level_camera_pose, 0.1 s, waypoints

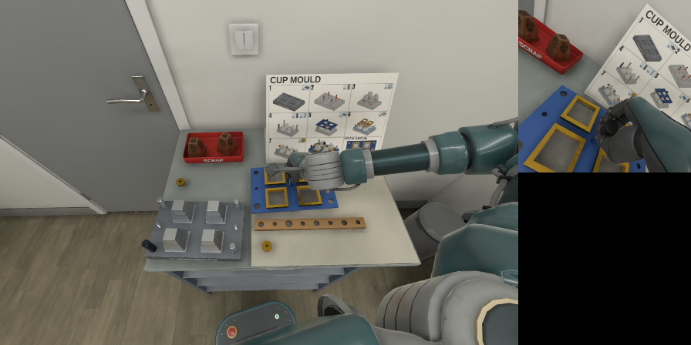R 99 551 357, -7 100 0, -3 0 100, 0, tips 15 45 121, 25 60 125, 5 48 121, -9 40 59, -21 40 54. Base. Head -16 55. Camera 647, 0 82 57, 100 0 0
R525638339493600500497500600000t500500500i500500500m500500500r500500500l500500500 B500500500 E500500

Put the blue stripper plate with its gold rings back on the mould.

R525627339493600500497500600000t510546460i493467481m499482488r499501498l500501499 E500499
